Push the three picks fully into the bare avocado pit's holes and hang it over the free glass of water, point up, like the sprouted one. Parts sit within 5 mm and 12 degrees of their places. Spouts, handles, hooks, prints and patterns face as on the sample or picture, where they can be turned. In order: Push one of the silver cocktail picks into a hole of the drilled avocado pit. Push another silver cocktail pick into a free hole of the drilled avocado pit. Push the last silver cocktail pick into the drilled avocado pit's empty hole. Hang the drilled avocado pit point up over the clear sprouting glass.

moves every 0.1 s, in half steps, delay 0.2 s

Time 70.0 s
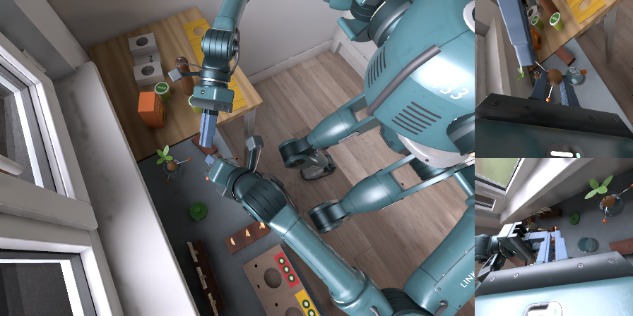C568 R477626307482554418445564554007e508602424 L481639302452564560574566488027e563619222

hold
R499498502500500500514
hold
hold
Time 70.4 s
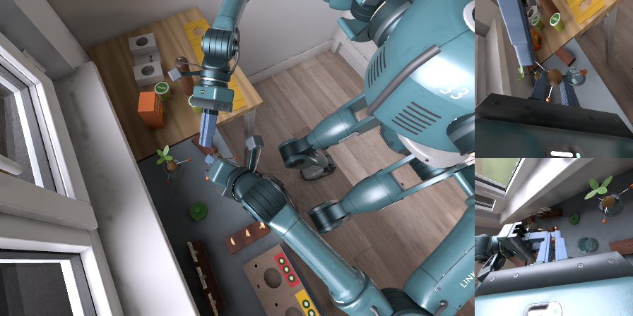C568 R477626307482554418445564554008e508602424 L481639302452564560574566488027e563619221

hold
hold
hold
R499500502506494494500
R498498503514484485500
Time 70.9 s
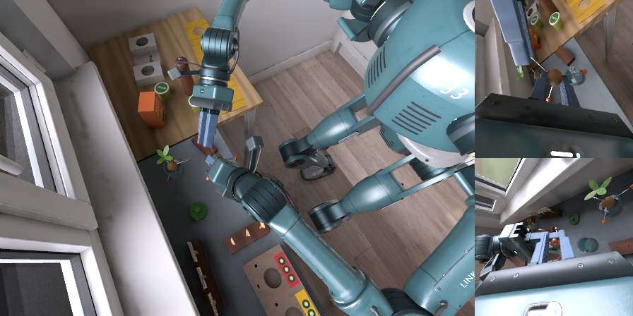C568 R476626307482554418445564554021e508602424 L481639302452564560574566488027e563620221

R498494506521476478500
R502494508525470476500
R501490510526468474500
R501490510527466473500
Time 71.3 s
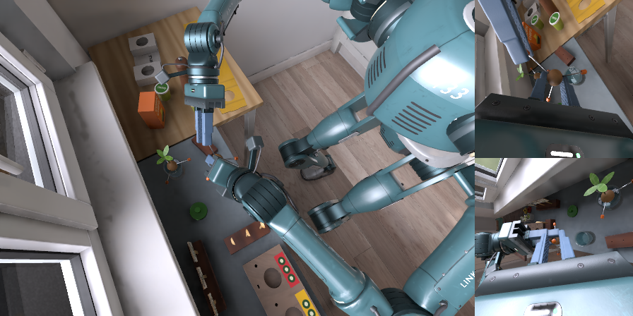C568 R476625308503566425445564554021e504600418 L481639302452564560574566488027e563619221

R501490510526470474500e474474438
R502490508522478481500
R501494506514486490500
R501500503506494494500
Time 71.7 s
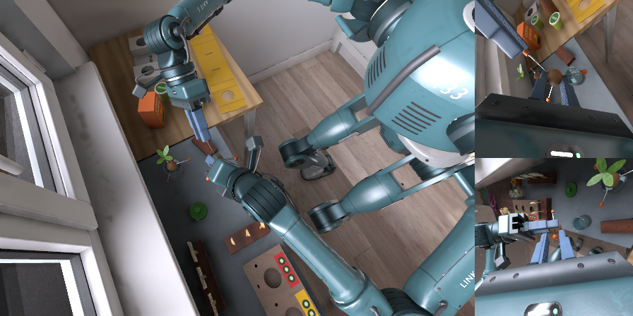C568 R477623310530575441445564554021e499595405 L481639302452564560574566488027e563619221

hold
R502500501500500500500
R500500500
hold
